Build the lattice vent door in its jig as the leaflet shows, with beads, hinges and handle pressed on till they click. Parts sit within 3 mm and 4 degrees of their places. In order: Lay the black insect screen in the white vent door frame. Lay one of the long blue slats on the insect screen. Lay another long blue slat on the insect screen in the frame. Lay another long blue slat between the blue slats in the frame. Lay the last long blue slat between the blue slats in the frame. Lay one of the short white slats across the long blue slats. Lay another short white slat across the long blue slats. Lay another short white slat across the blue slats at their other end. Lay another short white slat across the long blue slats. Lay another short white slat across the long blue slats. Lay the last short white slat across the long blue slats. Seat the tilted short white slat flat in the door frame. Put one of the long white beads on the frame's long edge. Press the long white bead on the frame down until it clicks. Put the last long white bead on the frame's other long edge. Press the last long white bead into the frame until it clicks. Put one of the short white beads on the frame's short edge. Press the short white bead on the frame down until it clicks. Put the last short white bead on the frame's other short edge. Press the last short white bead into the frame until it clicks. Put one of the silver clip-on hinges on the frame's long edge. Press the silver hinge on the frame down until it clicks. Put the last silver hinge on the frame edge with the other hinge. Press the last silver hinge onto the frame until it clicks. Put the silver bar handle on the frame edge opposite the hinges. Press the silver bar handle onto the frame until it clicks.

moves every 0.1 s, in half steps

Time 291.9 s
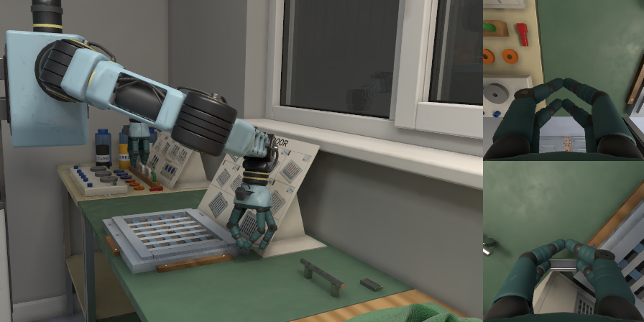C510 R508587499491598481410500543000t518496630i519509630m481528631r481472631e487515440 L418567630500600500546500411000t519506630i519493630m481491631r481505630e343497629

R465476580505566504500
R460490592506576505500 Lr500497499
R461496590503574505500 Lm500503499
R466498578503564505500
R473504558501548506500
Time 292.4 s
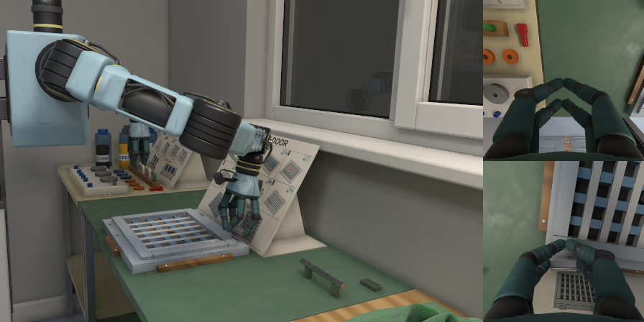C510 R500585519479597491444496583000t518496630i519509630m481528631r481472631e489519451 L418567630500600500546500411000t519506630i519493630m481491630r481505630e343497629

R482512537502532504500
R489516519502518501500
R495512509502508501500
R499508502
hold
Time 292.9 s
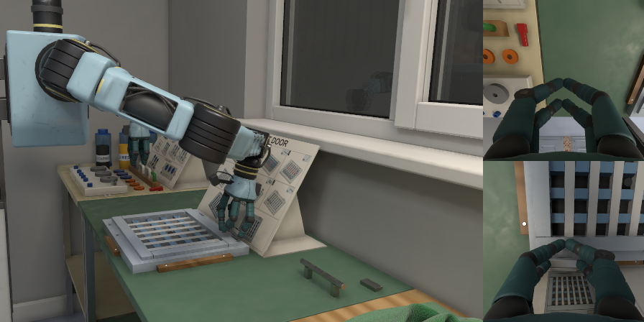C510 R498588523477597494454495589000t518496630i519509630m481528631r481472631e488521454 L418567630500600500546500411000t519506630i519493630m481491630r481505630e343497629

Li500504499
Lm500504499r500496499
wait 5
R498498496
hold
hold
R500500497
hold
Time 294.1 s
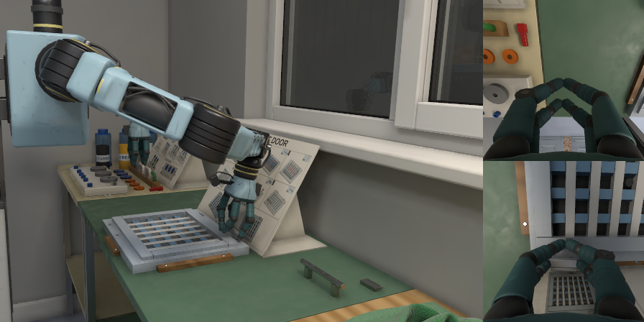C510 R498588522477597494454495589000t518496630i519509630m481528631r481472631e488521454 L418567630500600500546500411000t519506631i519493631m481491631r481504631e343497629

Lr500497498
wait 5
R498504499 Li500503498
R498508499
R498512499
R497508497
